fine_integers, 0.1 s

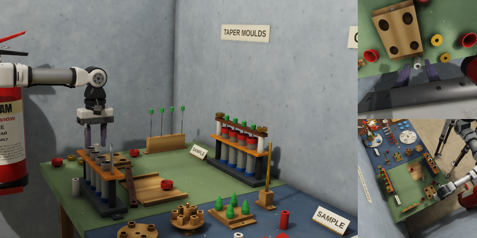R 802 126 850, 0 0 -100, -85 52 0, 38. Base. Camera -181 -710 1237, 86 46 -23, 48 -88 3
80157,12617,84993,15349,-27394,-32,3829,0,0,0

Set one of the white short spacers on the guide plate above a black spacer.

80155,12611,84274,15359,-27412,-34,829,-5,-2,0
